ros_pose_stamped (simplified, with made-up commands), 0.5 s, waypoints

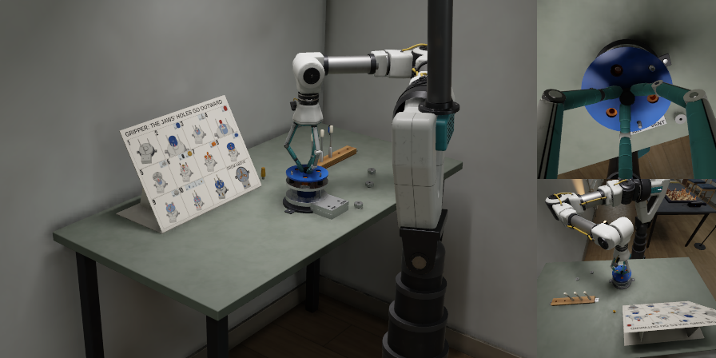R 403 -391 110, 0 0 -100, -95 -30 0, 14, tips 0 -12 198, 13 5 198, -13 5 198. Base. Camera -204 1749 1043, 29 -87 -40, -95 -32 1
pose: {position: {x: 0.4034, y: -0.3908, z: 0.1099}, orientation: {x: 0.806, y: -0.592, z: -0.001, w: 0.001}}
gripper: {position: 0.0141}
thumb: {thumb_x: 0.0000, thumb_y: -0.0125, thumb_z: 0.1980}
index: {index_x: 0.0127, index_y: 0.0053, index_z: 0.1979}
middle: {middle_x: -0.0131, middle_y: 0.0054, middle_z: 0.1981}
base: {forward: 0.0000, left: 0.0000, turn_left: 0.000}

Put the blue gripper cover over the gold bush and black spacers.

pose: {position: {x: 0.3999, y: -0.3893, z: 0.1096}, orientation: {x: 0.806, y: -0.592, z: 0.000, w: 0.001}}
gripper: {position: 0.0000}
thumb: {thumb_x: 0.0000, thumb_y: -0.0036, thumb_z: 0.1952}
index: {index_x: -0.0023, index_y: -0.0032, index_z: 0.1912}
middle: {middle_x: 0.0027, middle_y: -0.0023, middle_z: 0.1919}
base: {forward: 0.0001, left: 0.0000, turn_left: 0.000}
